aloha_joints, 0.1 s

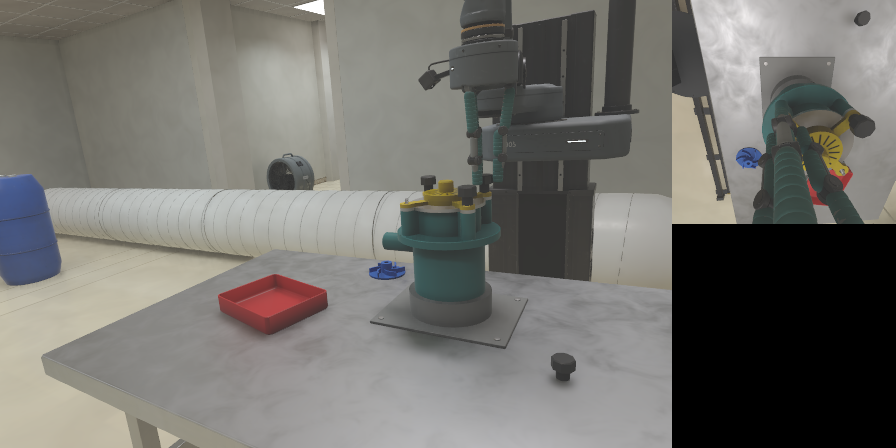R joints 16 -25 9 128 -13 51 -137, 472 0 991, 0 0 -100, 73 68 0, 25. Torso joints 776. Camera 1204 192 1104, -81 -54 -23, -54 84 -9
[0.272, -0.435, 0.158, 2.228, -0.235, 0.884, -2.391, 0.20, 0.776]

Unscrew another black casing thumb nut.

[0.271, -0.431, 0.158, 2.229, -0.231, 0.883, -2.381, 0.13, 0.776]
